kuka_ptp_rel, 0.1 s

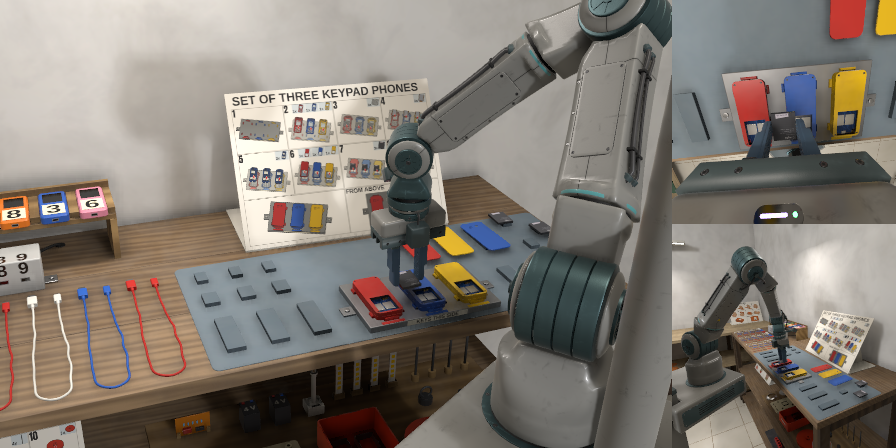R joints -101 -40 -112 131 -61 48 59, 402 -168 62, 2 -8 -100, -48 -88 6, 33. Torso joints 530. Base. Camera -242 778 716, 58 -68 -44, -76 -65 2

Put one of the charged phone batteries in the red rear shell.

PTP_REL {A1 -2.12, A2 -0.02, A3 -0.37, A4 0.32, A5 -0.35, A6 -0.22, A7 2.28}
GRIP(31.5)
